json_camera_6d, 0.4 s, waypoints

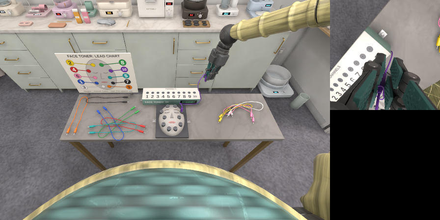R 252 -193 885, -19 67 72, 45 71 -54, 11. Base. Camera 808, 0 -60 -80
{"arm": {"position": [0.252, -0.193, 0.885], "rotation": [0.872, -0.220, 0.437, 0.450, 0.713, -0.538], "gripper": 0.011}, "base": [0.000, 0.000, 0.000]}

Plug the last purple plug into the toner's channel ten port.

{"arm": {"position": [0.211, -0.195, 0.932], "rotation": [0.818, -0.180, 0.546, 0.500, 0.692, -0.521], "gripper": 0.006}, "base": [0.000, 0.000, 0.000]}
